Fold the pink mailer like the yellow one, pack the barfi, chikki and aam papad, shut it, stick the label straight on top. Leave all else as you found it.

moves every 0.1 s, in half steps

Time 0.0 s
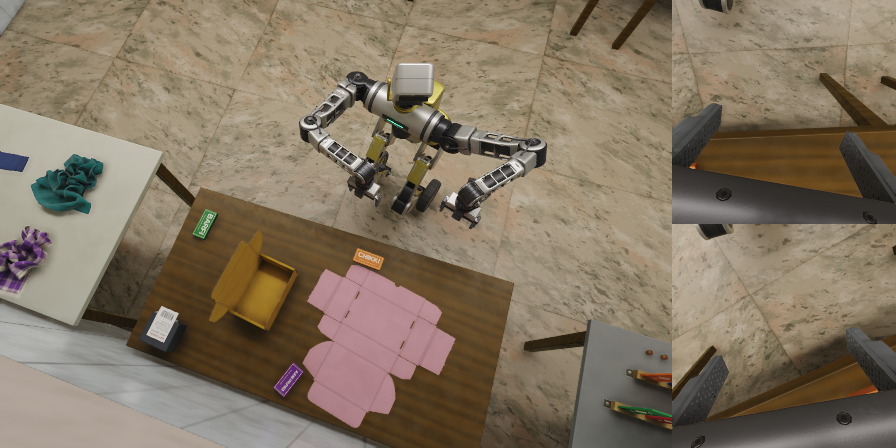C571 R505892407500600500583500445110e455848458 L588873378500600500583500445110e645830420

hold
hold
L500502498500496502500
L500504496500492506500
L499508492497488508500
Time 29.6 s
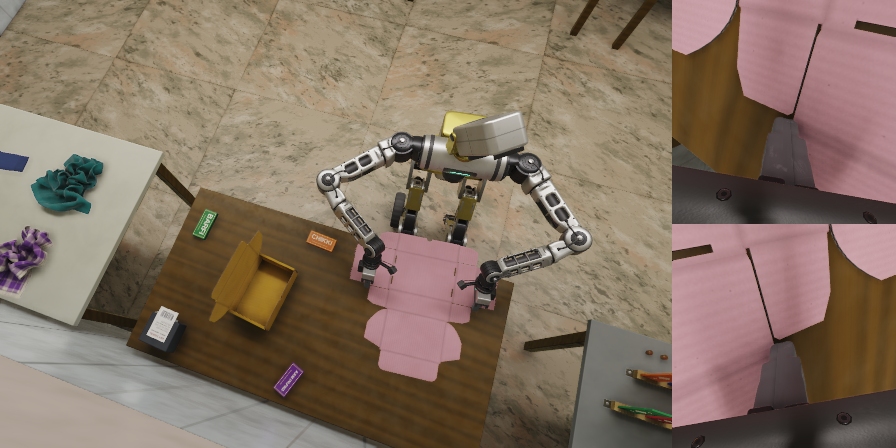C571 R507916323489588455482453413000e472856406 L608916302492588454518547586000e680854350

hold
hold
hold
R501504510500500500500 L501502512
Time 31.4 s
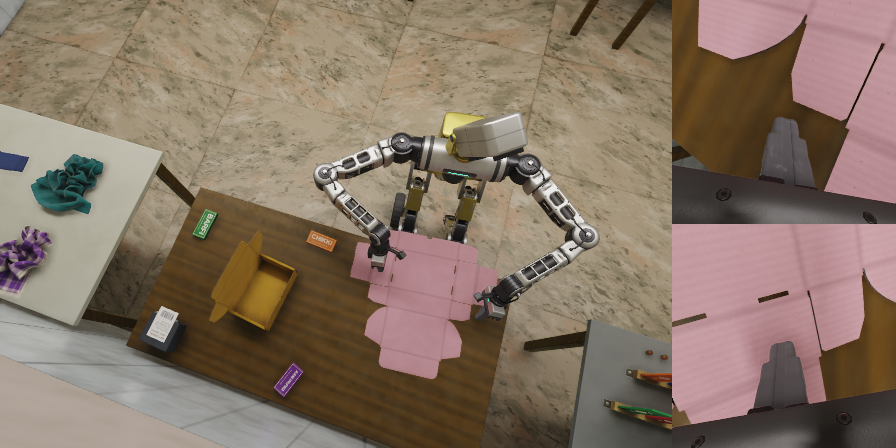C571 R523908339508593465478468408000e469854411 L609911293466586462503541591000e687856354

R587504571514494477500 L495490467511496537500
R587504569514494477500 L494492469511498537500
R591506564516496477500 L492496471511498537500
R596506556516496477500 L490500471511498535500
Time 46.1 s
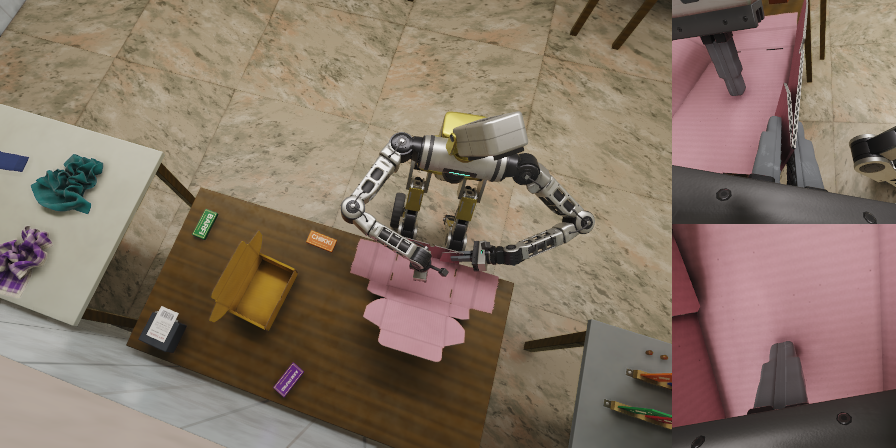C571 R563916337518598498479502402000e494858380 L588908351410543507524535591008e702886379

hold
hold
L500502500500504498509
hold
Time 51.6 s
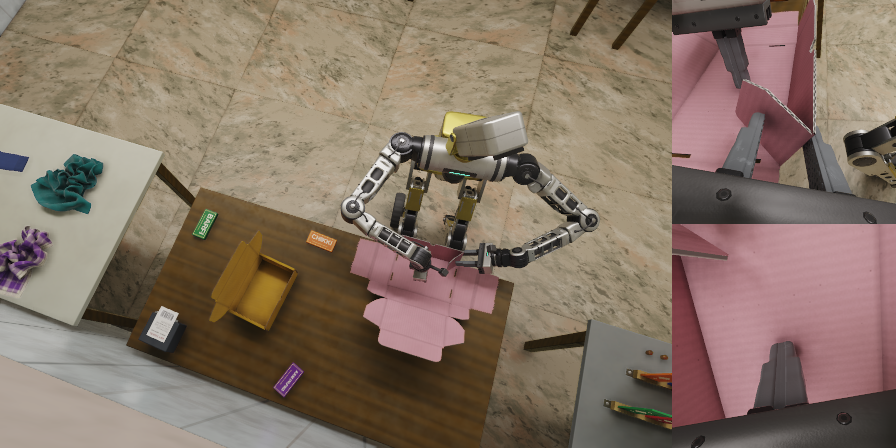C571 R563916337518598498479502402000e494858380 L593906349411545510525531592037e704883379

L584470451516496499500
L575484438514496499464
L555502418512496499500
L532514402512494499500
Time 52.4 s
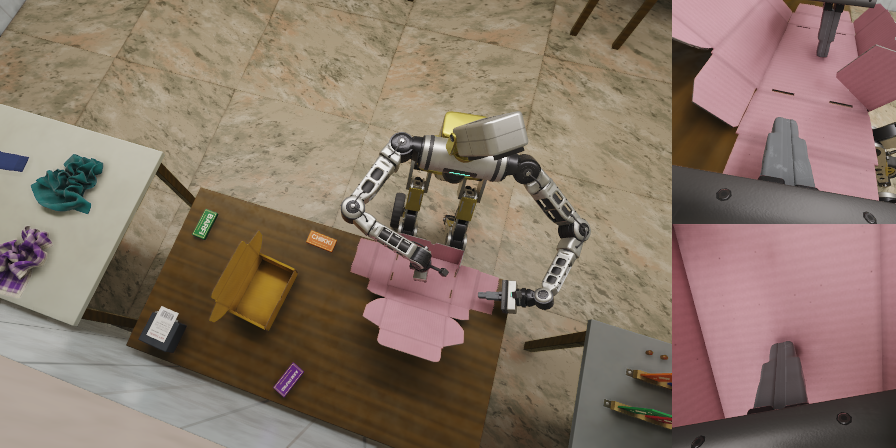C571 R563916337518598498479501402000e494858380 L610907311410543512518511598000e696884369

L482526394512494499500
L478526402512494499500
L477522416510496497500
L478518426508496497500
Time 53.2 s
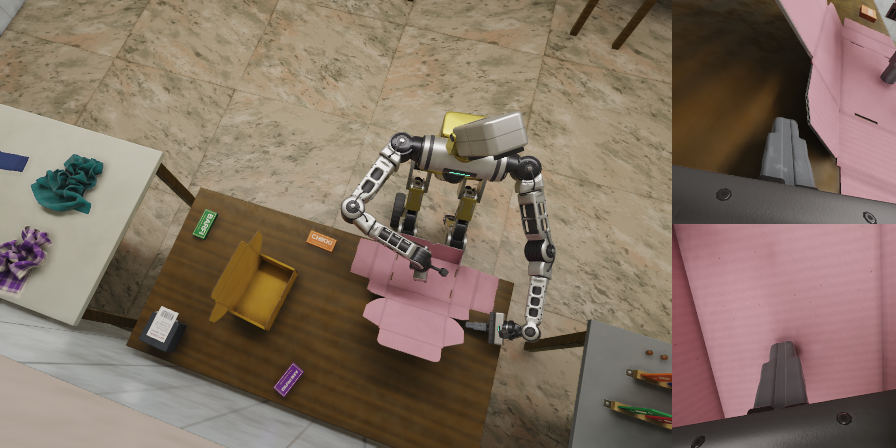C571 R563916337518598498479501402000e494858380 L597913287410541515512490599000e661881349

L457500513518500495500
L477470532510512497500
L497456540504520498540
L502472522502520500540
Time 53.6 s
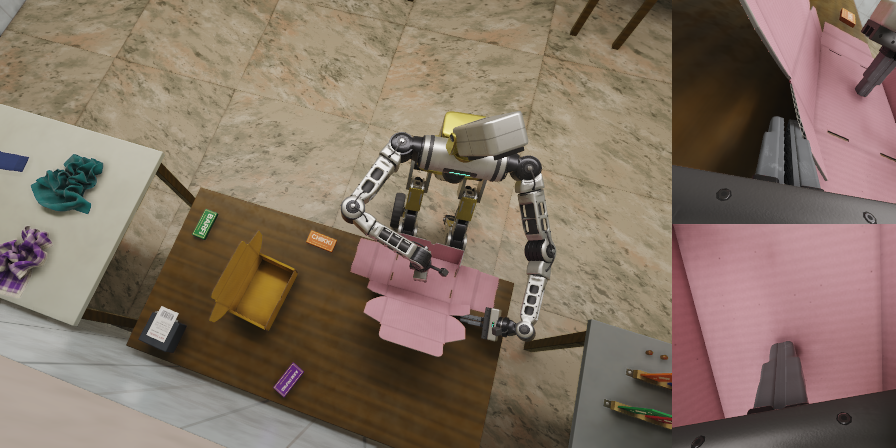C571 R563916337518598498479501402000e494858380 L594907294413542526521483596019e661880348

L494492506500516500540
L486502499500510500537
L478500502500506500500
L463498509
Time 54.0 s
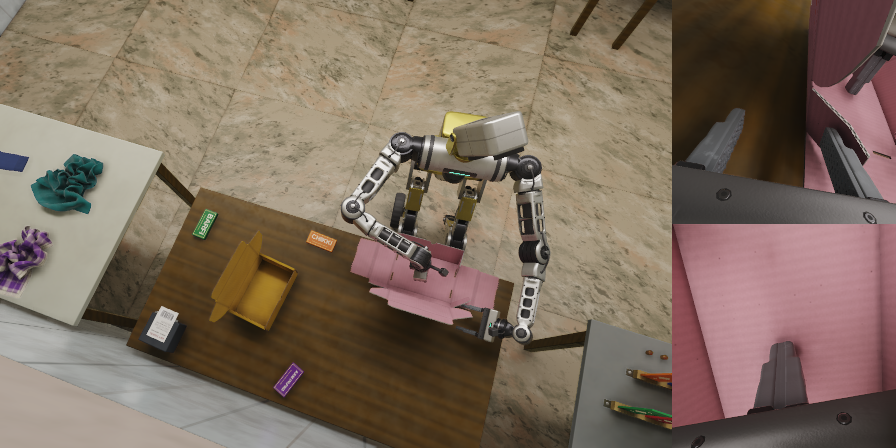C571 R563916337518598498479501402000e494858380 L591906295415542532527483595071e654876346

L451496516
L445500516e500510504
L452506518498498504500e509516507
L471504536493498513500e546538522
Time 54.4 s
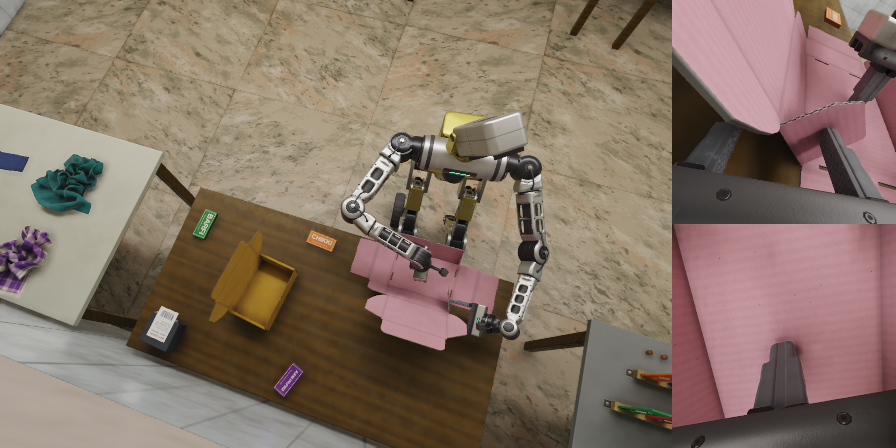C571 R563916337518598498479502402000e494858380 L581906298415541532527484595071e655879347

L492502554490498519469
L498506556488498525500
L494512552486498527474
L488516529490500519500
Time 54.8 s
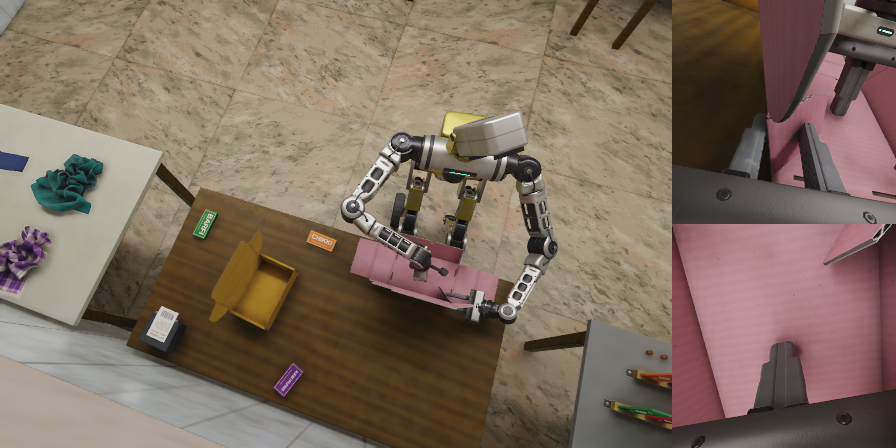C571 R563916337518598498479502402000e494858380 L580907311408528526527499596031e668890356

L482506499495500510490
L481504490
L488504499500500500497
hold
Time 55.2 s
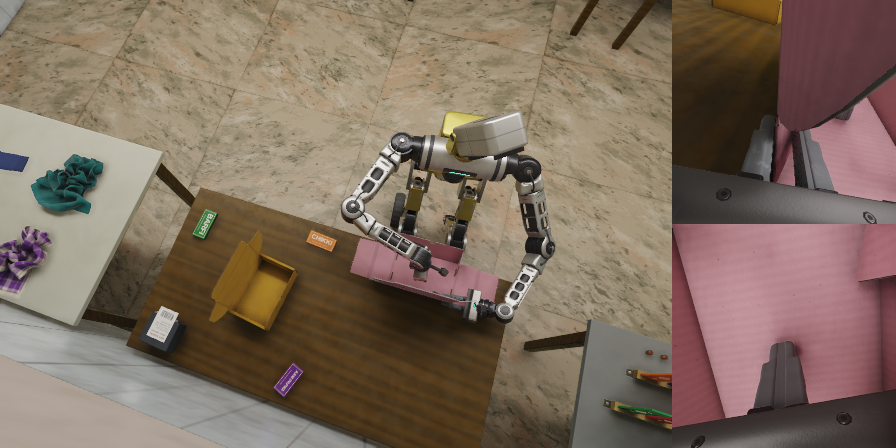C571 R563916337518598498479502402000e494858380 L577907310407526526527501596018e667892356

L498504502
L498504500502500500491
L498504498502500500491
L498506496500500500495
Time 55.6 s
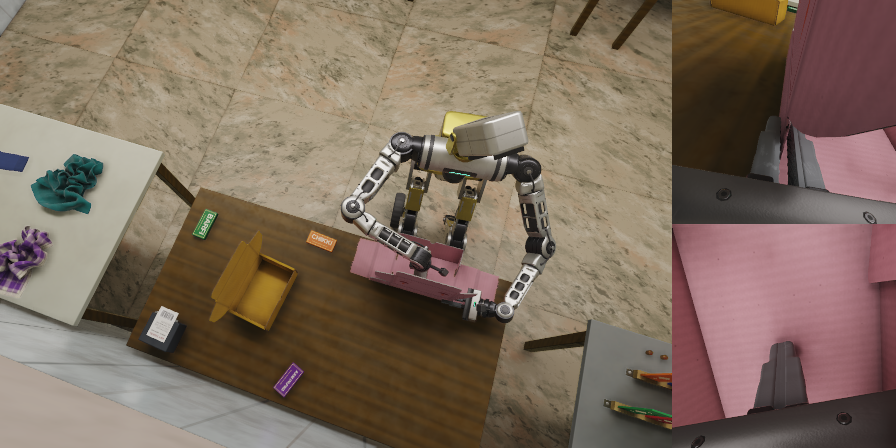C571 R563916337518598498479502402000e494858380 L577907311407525526527500596009e667892357

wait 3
L496506494
L496508494
L496514494
hold
hold
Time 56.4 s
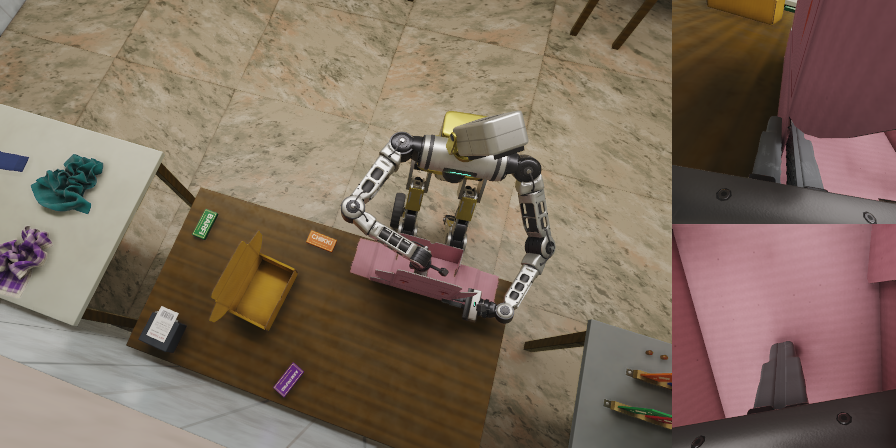C571 R563916337518598498479502402000e494858380 L577907311407525528529500596007e666892356

R498500506
R492468505504500496500
R466458503499502484500
R432468501496504474500 L502516498500498498500
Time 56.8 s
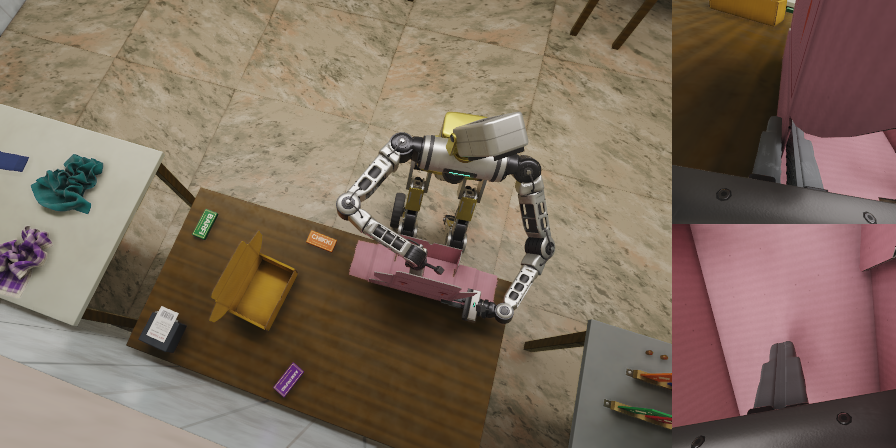C571 R557910338524597498478504403000e490856383 L577907310407525527528501596007e666893356

R412484499495504465500e417512586
R412486499493504465500
R412488499495504465500
R412488499495504465500
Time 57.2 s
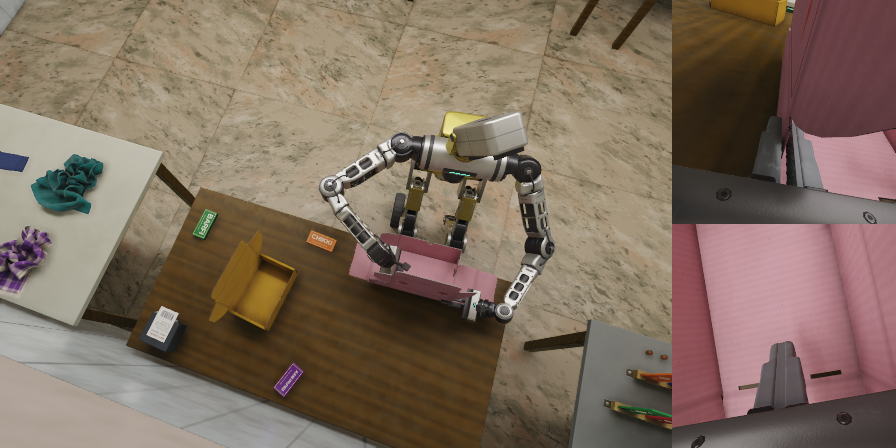C571 R538907338548587493476505403000e475859401 L577907310407525527528500596007e666892356

R412494497495504465500
R412500497495504467500
R410502497495504467500
R412502495493504465500
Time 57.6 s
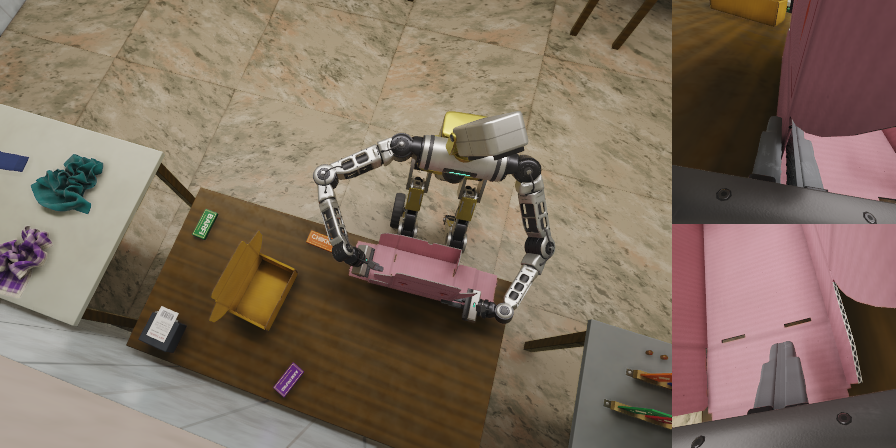C571 R519906337568572487474507404000e469863414 L577907310407525527528500596007e666892356

R419502483493504465500
R430502470495504467500
R448502450494504469500
R465502433494504469500
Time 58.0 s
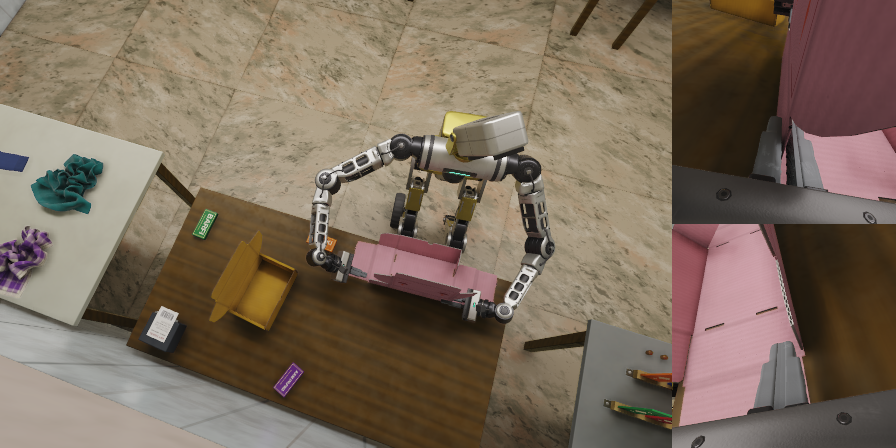C571 R505906330583553482473509404000e470868412 L577907310407525527528500596007e666892356

R497504444494502473500
R529504464496502478500
R546504476497504482500
R546502478497504482500
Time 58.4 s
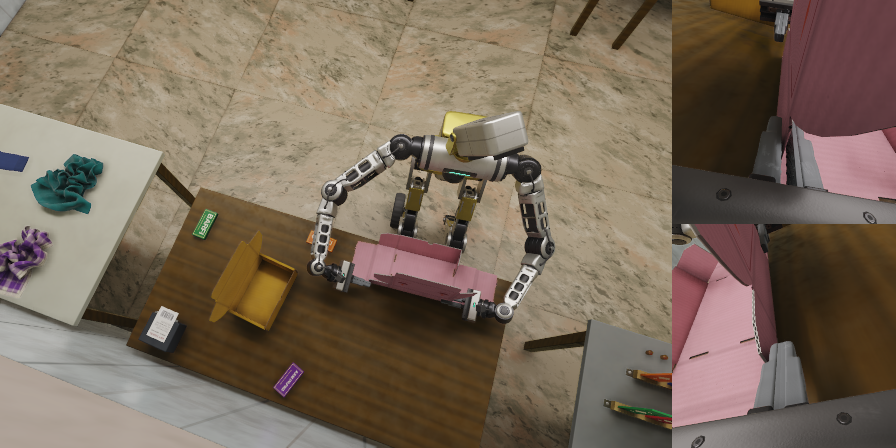C571 R510906323590539479473510404000e476874403 L577907310407525527528500596007e666892356

R531502484497502488500
hold
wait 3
R500502498
R500504498
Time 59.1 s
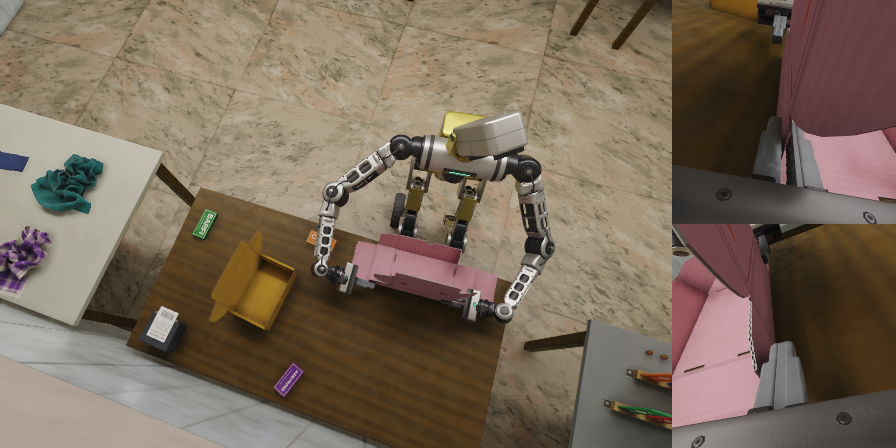C571 R514907321591534478473510404000e478876402 L577907310407525527528500596007e666892356

hold
hold
R500502498
hold
R500502498500500500540
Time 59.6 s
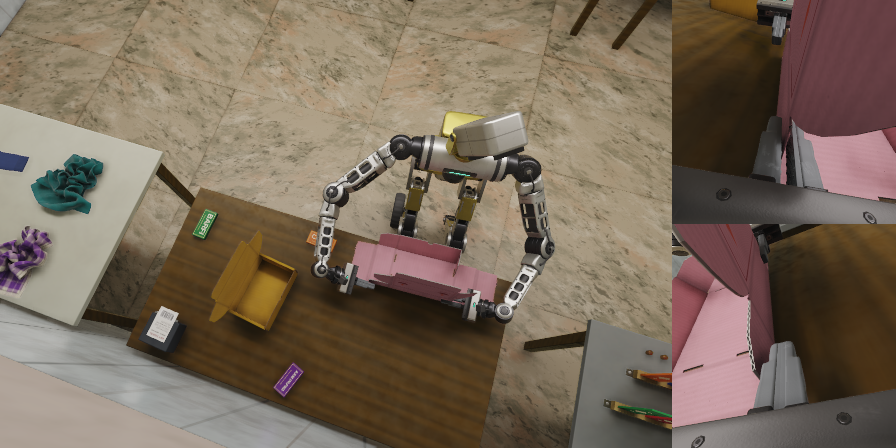C571 R514907320591534478473510404003e478876402 L577907310407525527528500596007e666892356

R504500506500498500540
R509500519500496500527
R516506527502496498500e484496523
R524516528
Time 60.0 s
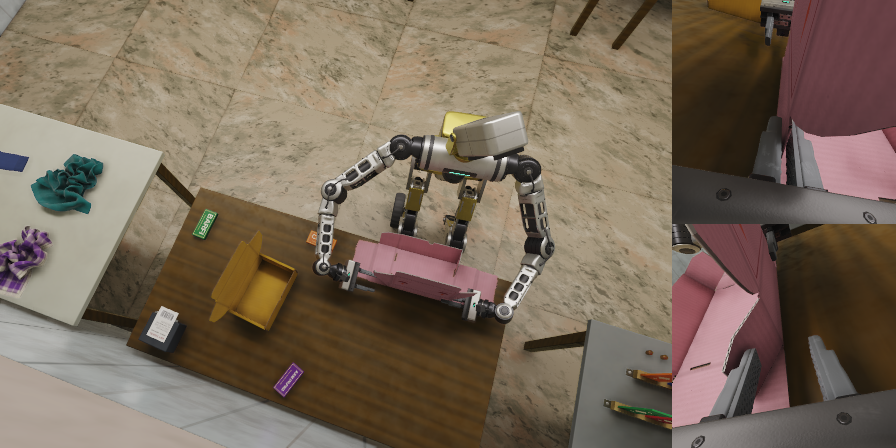C571 R516907324592534480475510404046e476876405 L577907311407525528529501596007e666892356

R537518519500498500500
R550510506
R555502494
R555500484
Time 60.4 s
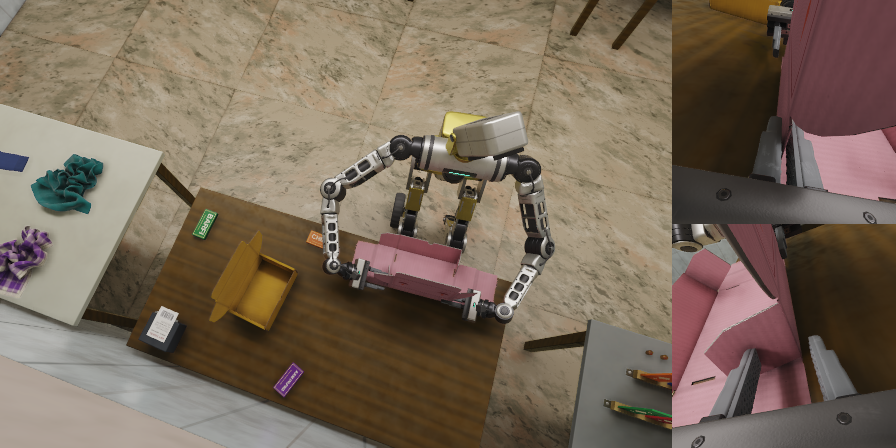C571 R526909326592534481476510404046e475877407 L577907310407525527528500596007e666893356

R550496480494502494500
R544492481487502487485
R530492478487502487500
R516494473494502494488
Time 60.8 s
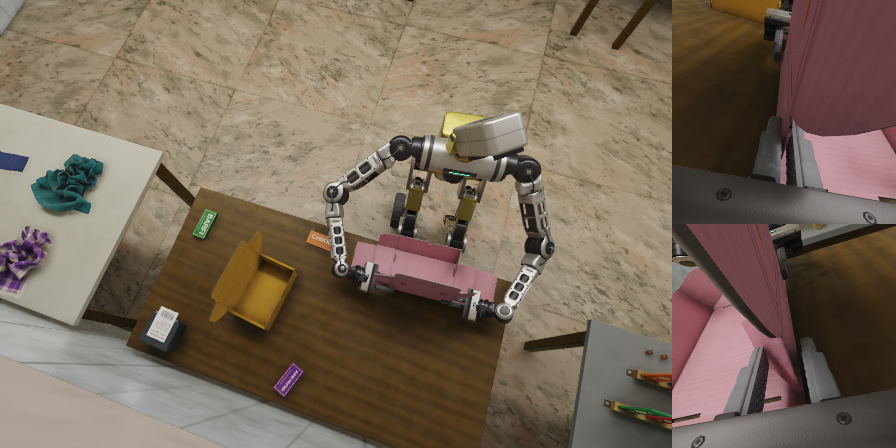C571 R534908321594526478476505403020e478880405 L577907310407525526527500596007e667893356

R510498481
R504500496
R502502504
hold
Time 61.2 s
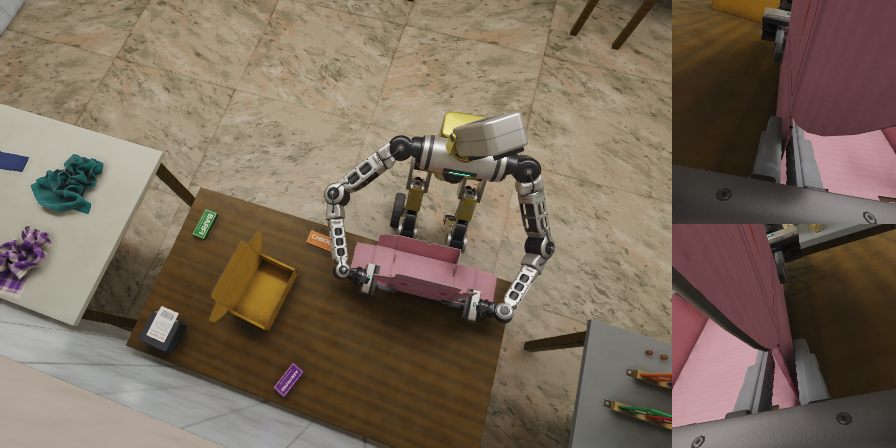C571 R535907321594526477475505403020e479881404 L577907310407524526527500596007e667893356

hold
R500502498500500500487
hold
hold
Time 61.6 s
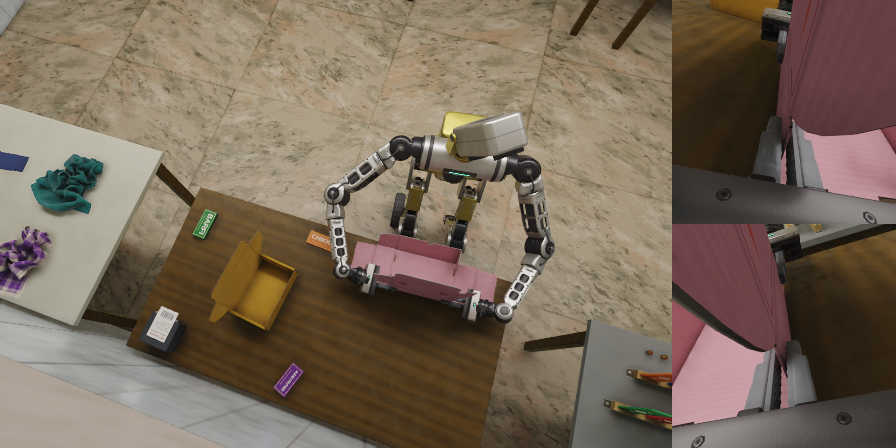C571 R535908321594526478476505403007e479881404 L577907310407524527528500596007e666893356

hold
R500502498502500500497
hold
R500502498502502500500
hold
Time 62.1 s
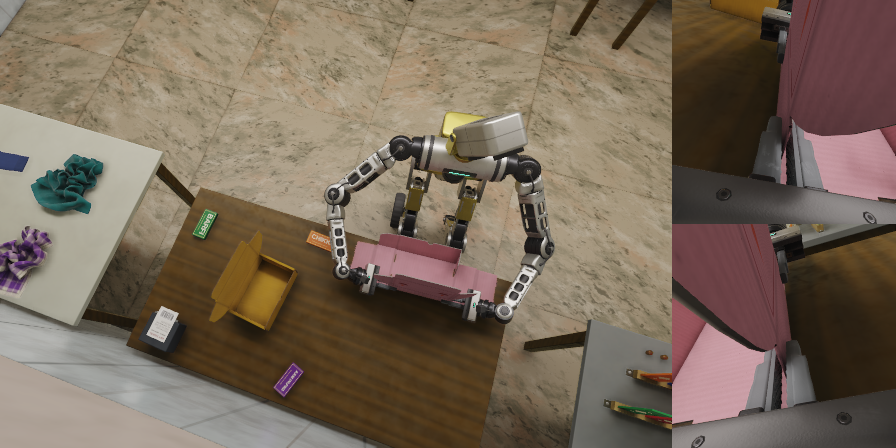C571 R535908321594526478477504403006e479881403 L577907310407524527528499596007e666893356

hold
R500502498502504500509
hold
hold
R500502498502500500500
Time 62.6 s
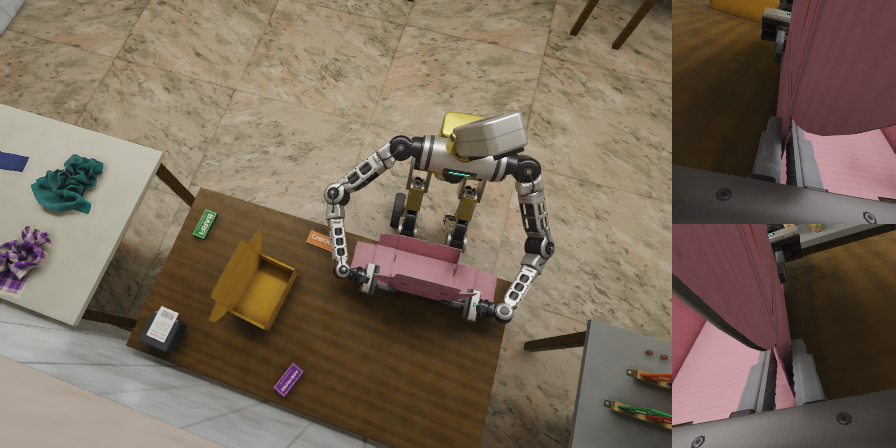C571 R535908321594526477475504403015e478881404 L577907310407524527528500596007e666893356

R486498505500500502518
R448490520494500506500
R417482539487502509500
R413484553487502511500
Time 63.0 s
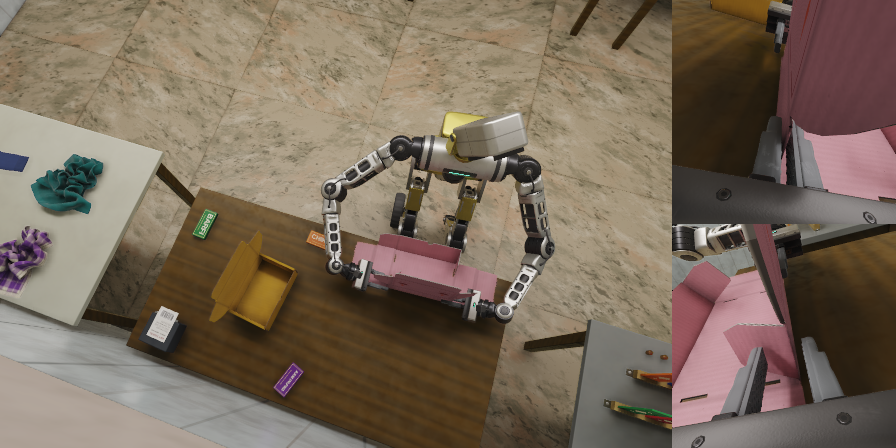C571 R526906325593528475475499403033e474878410 L577907310407524527528500596007e667893357

R432492569489500511466
R457502587489500513500
R474508600487502513500
R481510607487502511500
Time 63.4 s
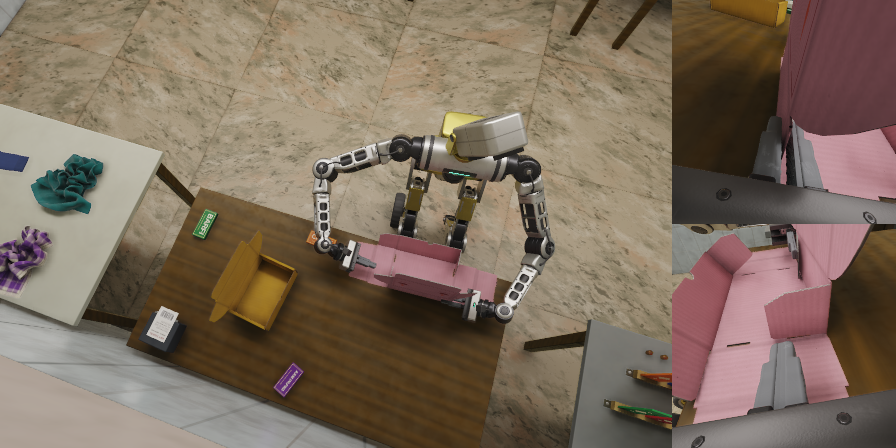C571 R515905343589535471474488404000e466872429 L577907310407524527528500596007e667893356

R487510607487500511500
R496512606489500513500
R506512605489500513500
R516512606489500511500
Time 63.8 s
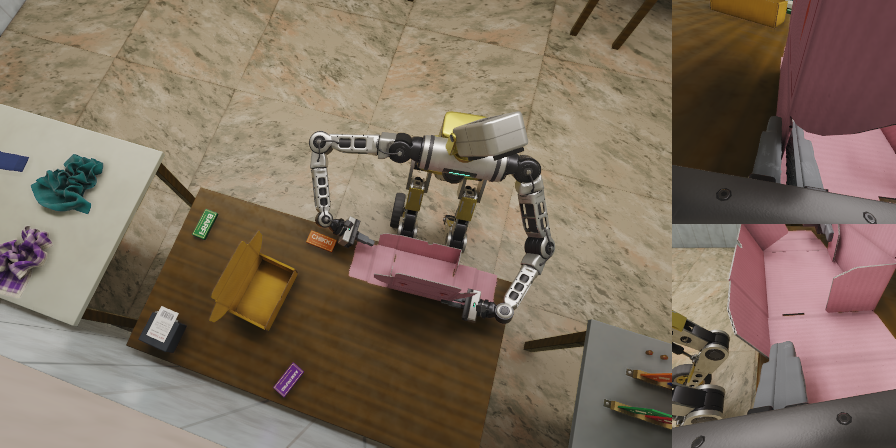C571 R513907363586539467474478406000e464856450 L577907310407524527528500596007e666893357

R533510589489500511500e513432561
R569506546487500511500
R580502498489500509540
R547500466496500506540
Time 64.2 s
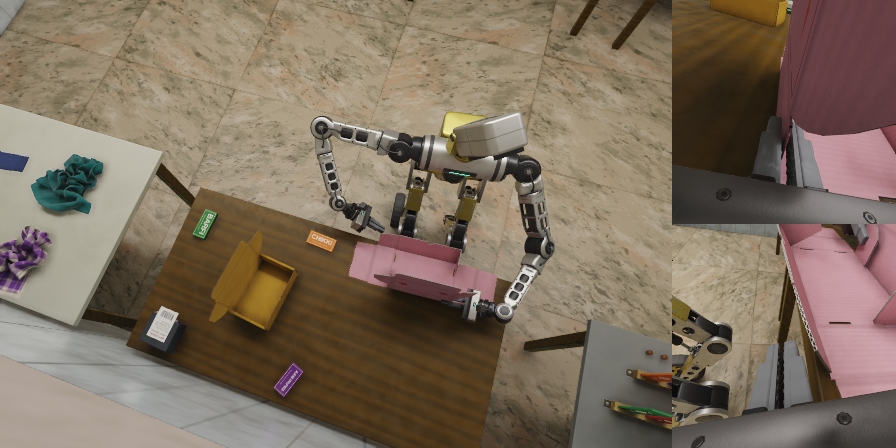C571 R526909377582544463476466409019e466848458 L577907310407524527528500596007e666893356

R512498451500500502528
R502496450
R514496455
R533494465
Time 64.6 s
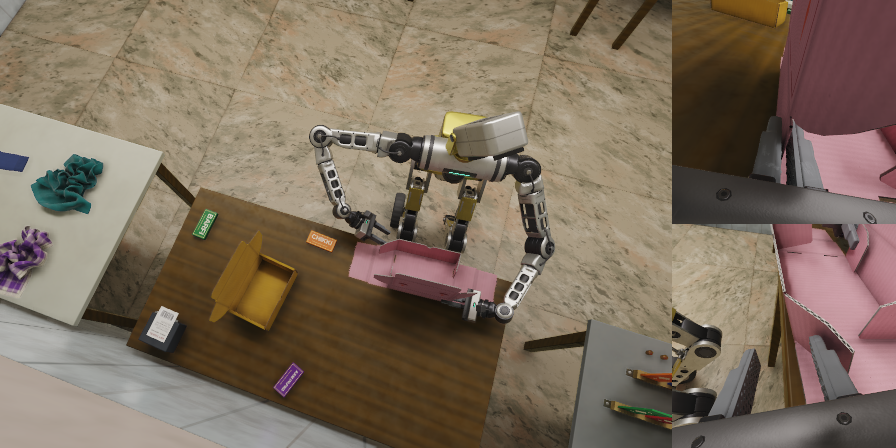C571 R529908367582544463477466409047e464855451 L577907310407524526527500596007e667893357

R546496474
R554500482
R553502484
R548502480
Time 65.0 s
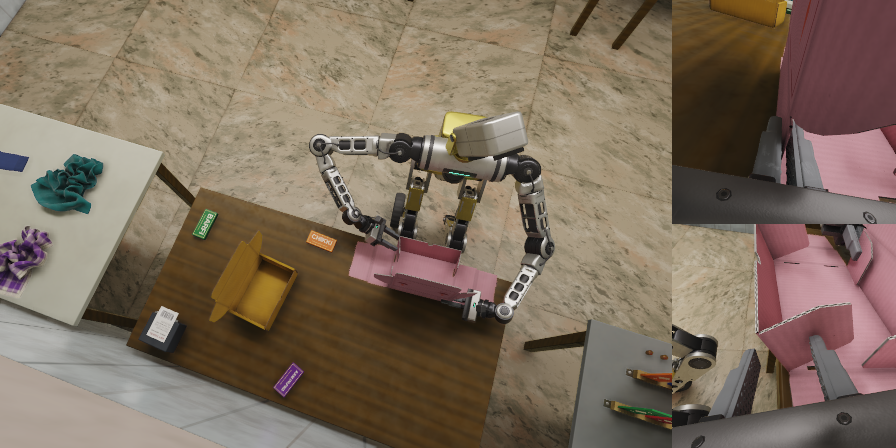C571 R539907363582544463477466409047e464861445 L577907310407524527528500596007e666893356

R538502481500500500483
R528506498
R521506510500500500482
R510506505
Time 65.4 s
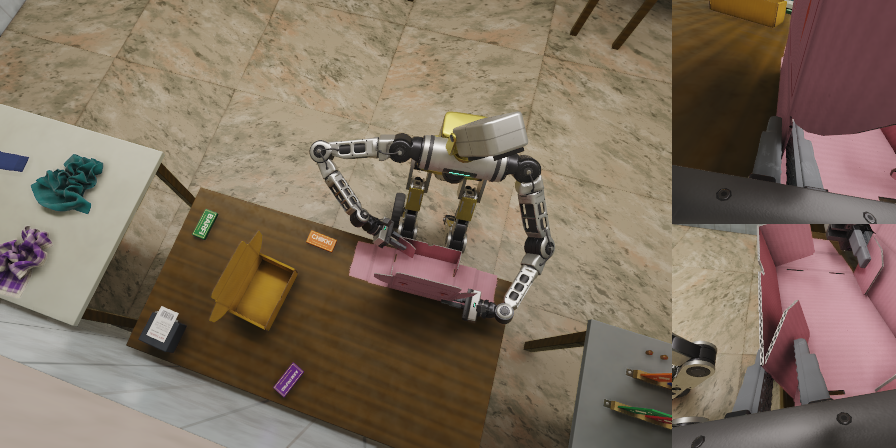C571 R546908362582544462476466409020e464865442 L577907310407524527528501596007e666893356

R502502494
hold
hold
R500502498500500500490
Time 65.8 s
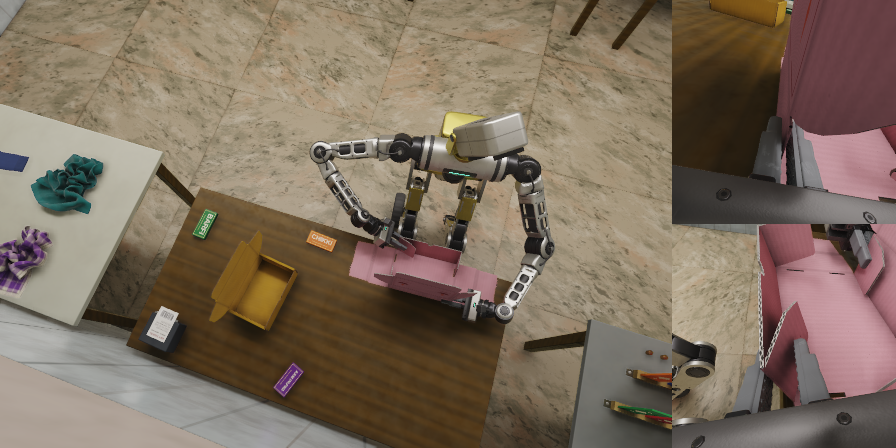C571 R546908361582544463477466409020e464865441 L577907310407524527528500596007e666893356

R500502498500500500490
R500502500500500500495
hold
hold
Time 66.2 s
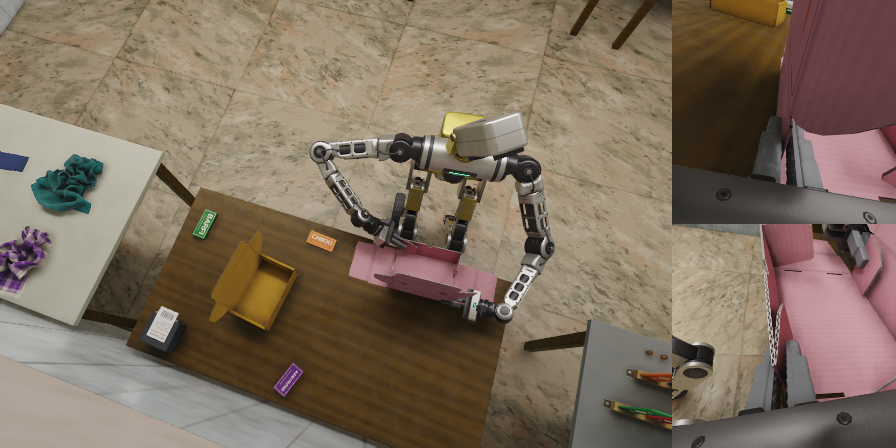C571 R546908361581544461476465409007e464865441 L577907310407524527528500596007e666893356

hold
R500502500502498500509
hold
hold
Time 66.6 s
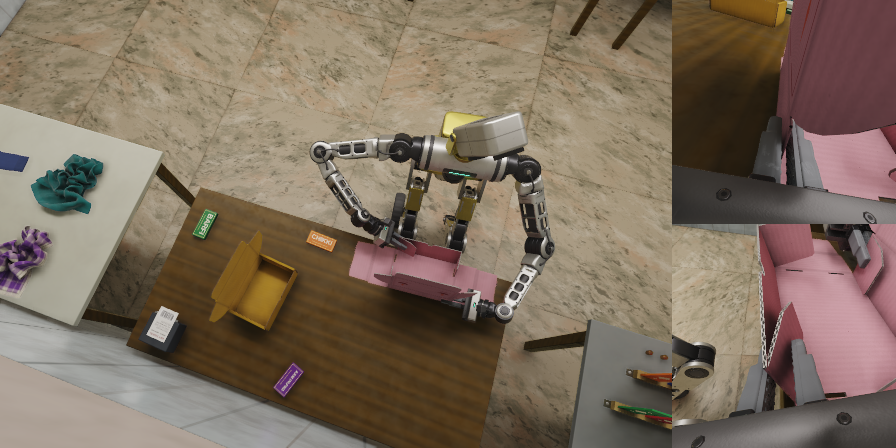C571 R546908361581544462476466409016e464865441 L577907310407524527528500596007e666893356

hold
R490496499504500502520
R464482499516506505500
R442474501525514508500
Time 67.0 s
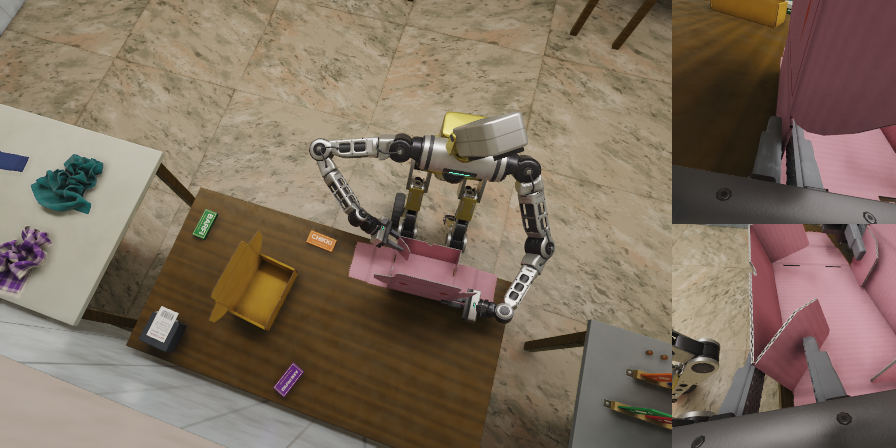C571 R541906361579549463474472408036e464863443 L577907310407524526527500596007e666893357

R434474503529518512500
R436478503529518514520
R440476499529518516500
R452468492529518516500
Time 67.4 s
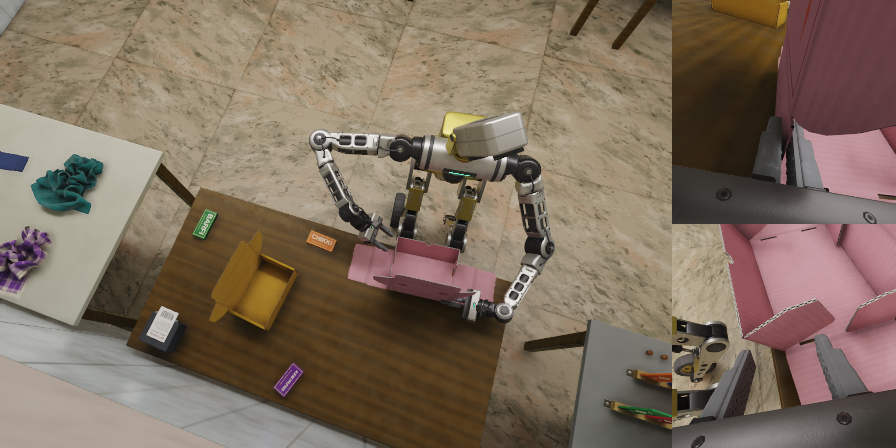C571 R528900362568564465464488408056e464857448 L577907310407524526527500596007e667893357

R470456479529520516500
R484452471525522514500
R492462473521526512500
R500476480515530507500
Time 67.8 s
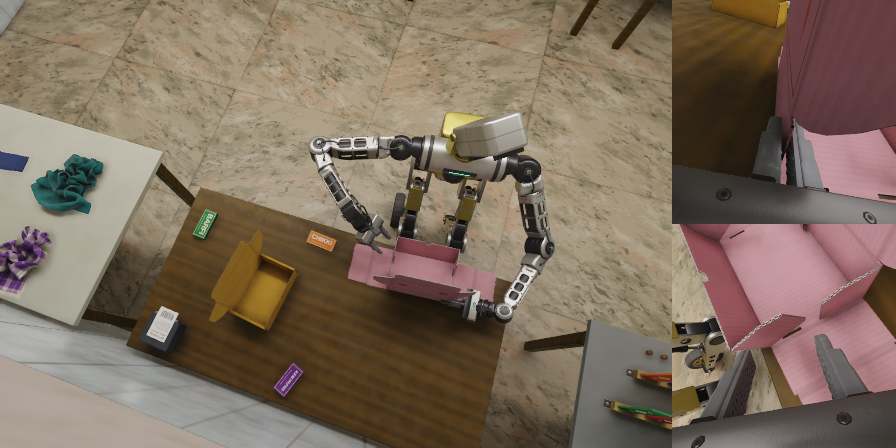C571 R524891357555576466448500414056e464858441 L577907310407524526527500596007e667893357

R507490487510534503500
R511498491506536502500
R511500493506536502500
R511500493506538500500
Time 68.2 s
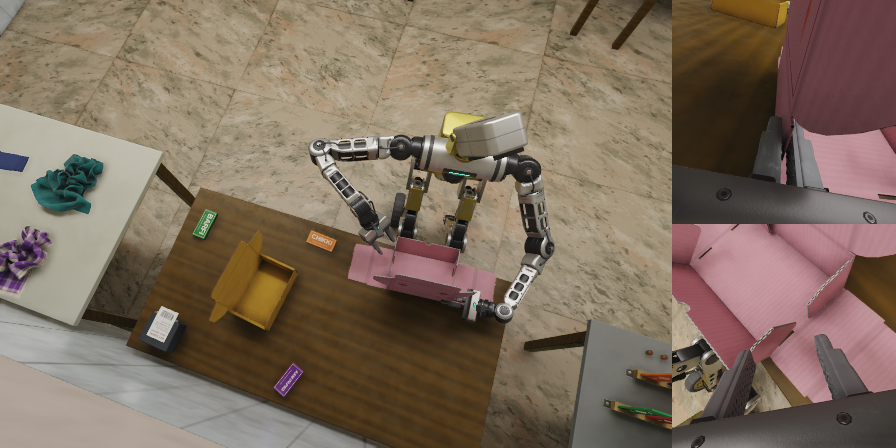C571 R526890355545579458430502428056e464859439 L577907310407524526527501596007e666893357

R511500493506538500500
R511500493504538502500
R509500493504538502500
R509500493506538502500
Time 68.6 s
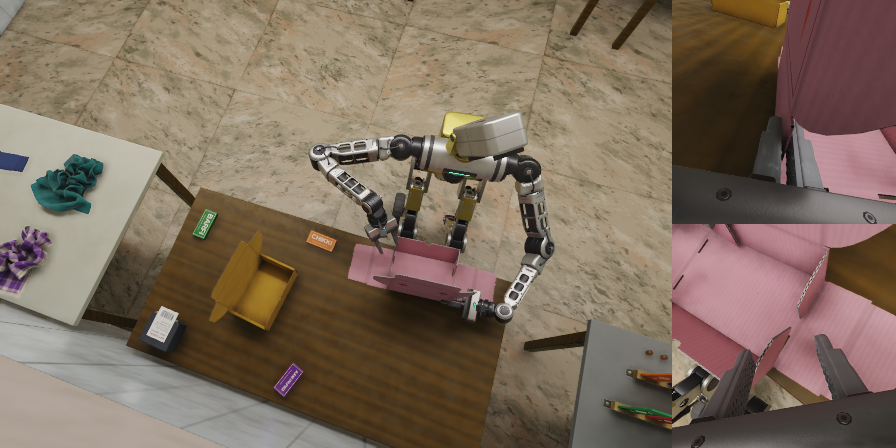C571 R528890354529581449411503454056e464860434 L577907310407524526527501596007e666893357

R509500493506536500500e508504456
R508500495506536500500e510502453
R508500495506538502500
R508500495506538502500
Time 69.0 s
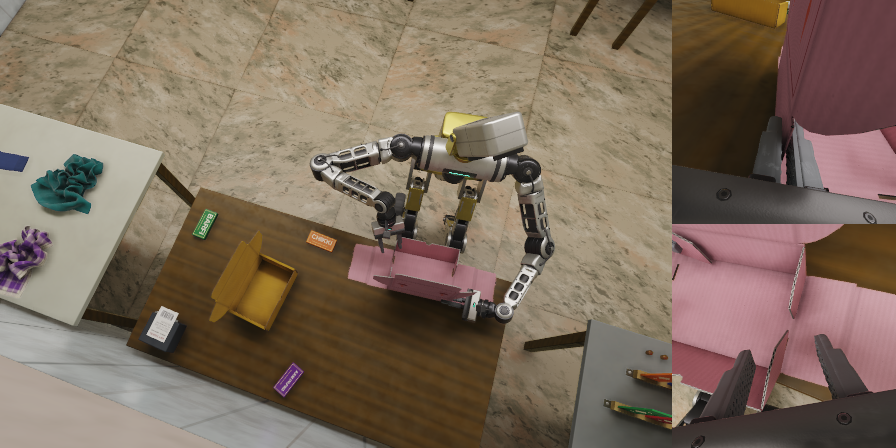C571 R530890353513584447402503480056e466861424 L577907310407524526527501596007e667893357

R508500495504538502500
R508500497504538502500
R510500497504536502500
R510500497506536502500
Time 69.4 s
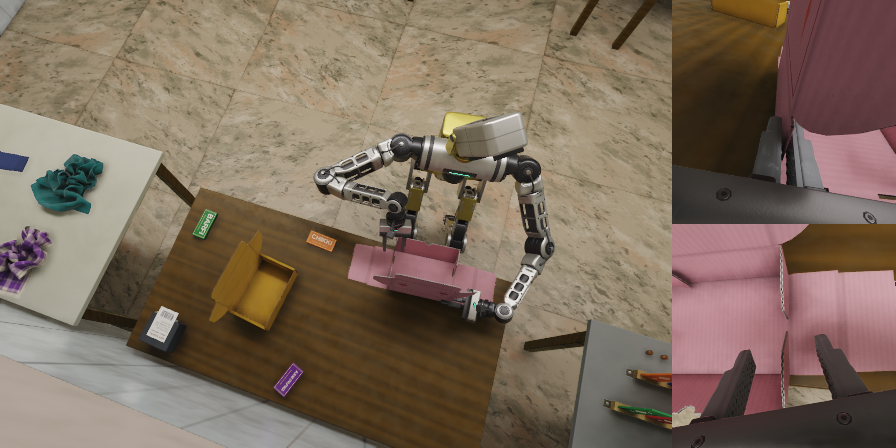C571 R532890352497585448400501507056e470863411 L577907310407524526527501596007e667893357

R508500497506538500500
R508516499504532500500
R504556502502518500500
R502590504
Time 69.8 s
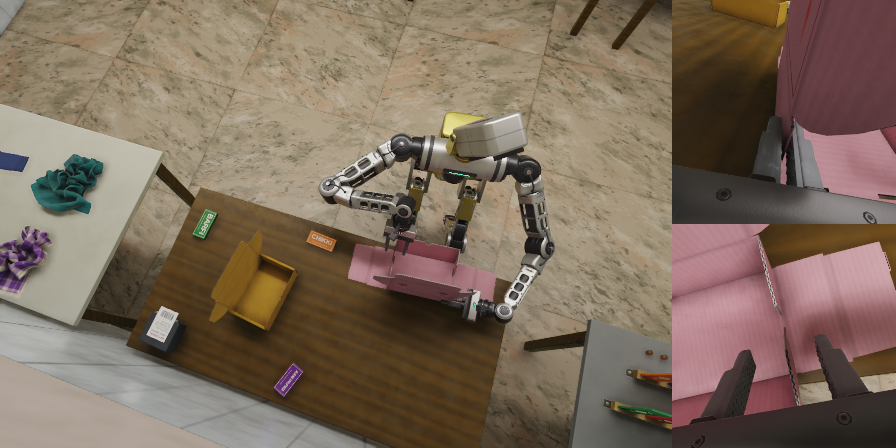C571 R533897352488586451403500525056e474866403 L577907310407524526527501596007e667893357

R502604506
R500588496e498532520
R492548471
R488516449
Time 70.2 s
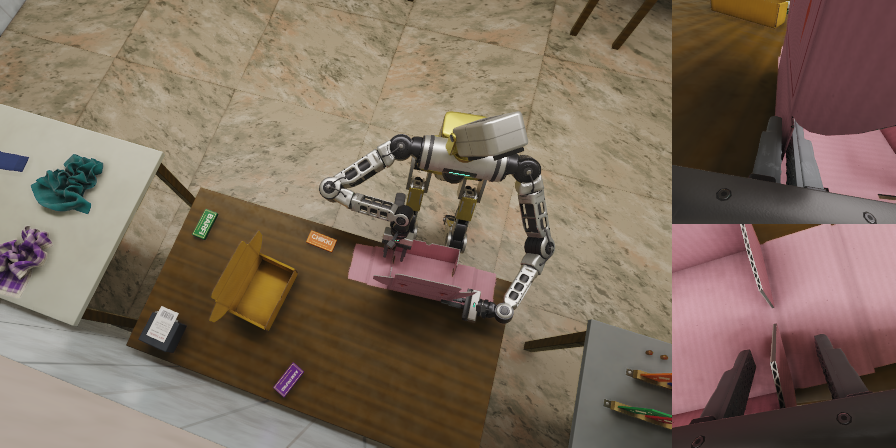C571 R532912349488586451403500525056e474873406 L577907310407524526527501596007e666893357

R487504439
R487504437
R487508439
R490512447
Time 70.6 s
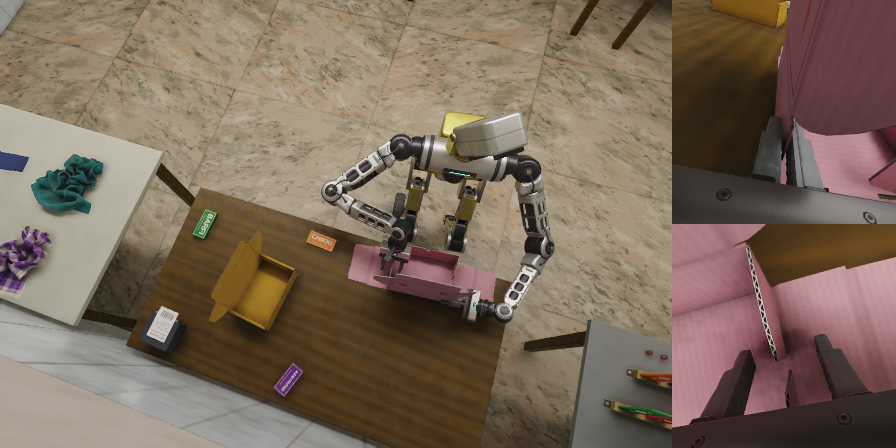C571 R530913336488587452403501525056e476873403 L577907310407524526527501596007e666893357

R494512469
hold
hold
R500506498498500502460
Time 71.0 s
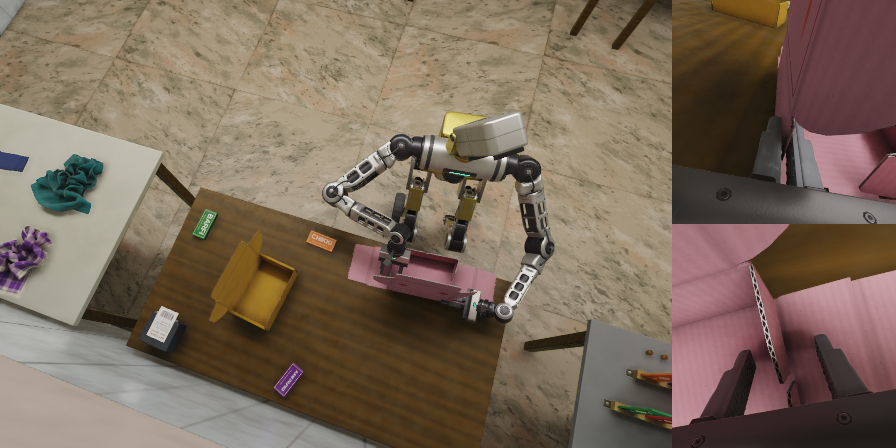C571 R529913334488587452403501525053e477873401 L577907310407524526527501596007e667893357

R500506498500500502460
R500506500500500502462
hold
hold
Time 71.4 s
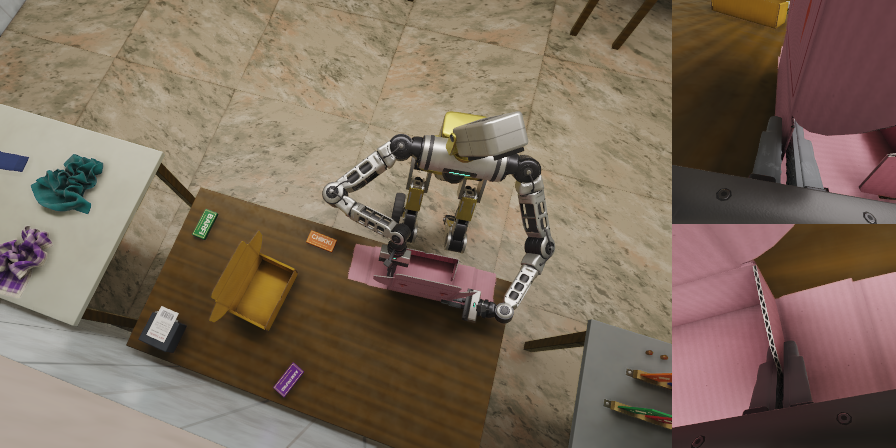C571 R530913334488587452403500524002e477873401 L577907310407524526527501596007e667893357

R498506500498502500500
hold
hold
L500502498500500500500
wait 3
L500500500
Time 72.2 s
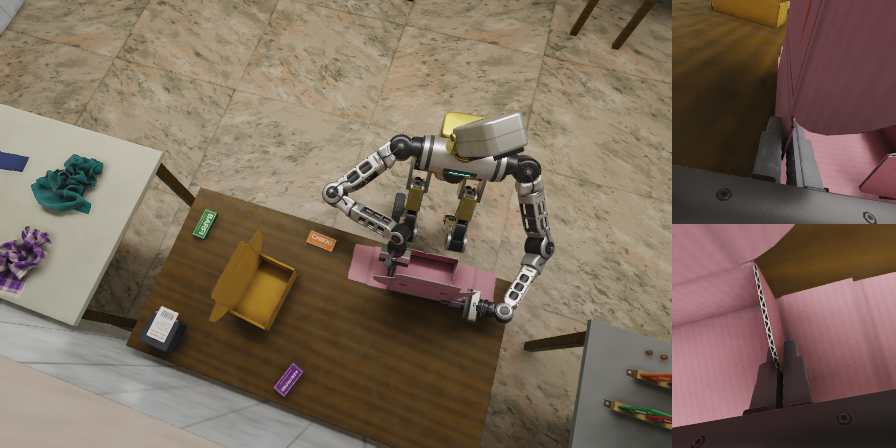C571 R530913334489587452403500524002e477873401 L577907310406524526527501596007e666893357

hold
hold
hold
L500500500500500500510
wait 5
L502500498500500500517
